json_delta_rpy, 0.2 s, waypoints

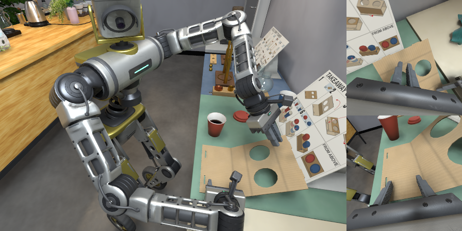R 461 -58 18, -29 76 -58, 93 36 0, 62. L 576 94 164, 64 0 -77, -24 -95 -19, 12. Base. Camera 504 -451 612, -40 67 -62, 86 51 0

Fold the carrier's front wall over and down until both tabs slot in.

{"right": {"position": {"x": -1.9, "y": -1.7, "z": -14.7}, "rotation": {"roll": -1.6, "pitch": -0.3, "yaw": -0.1}}, "left": {"position": {"x": 19.9, "y": 12.3, "z": 0.2}, "rotation": {"roll": 5.2, "pitch": 2.1, "yaw": -16.9}, "grip": 0.08}, "base": {"forward": -0.1, "left": 0.1, "turn_left": 0.0}}
